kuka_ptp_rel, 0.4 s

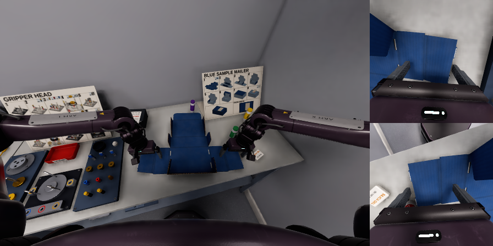R joints 95 57 -117 107 -63 1 137, 432 -247 30, -1 11 -99, -3 99 11, 110. L joints 94 49 -115 112 -63 -3 152, 418 184 31, 0 -10 -99, -3 99 -10, 110. Torso joints 768. Base. Head 0 49. Camera 134 0 626, 66 0 -75, 0 -100 0

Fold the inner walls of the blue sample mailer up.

R: PTP_REL {A1 -0.96, A2 -0.30, A3 -0.16, A4 -0.56, A5 1.02, A6 -0.36, A7 -0.32}
L: PTP_REL {A1 -0.94, A2 -0.05, A3 -0.12, A4 -0.85, A5 1.12, A6 0.19, A7 -0.86}
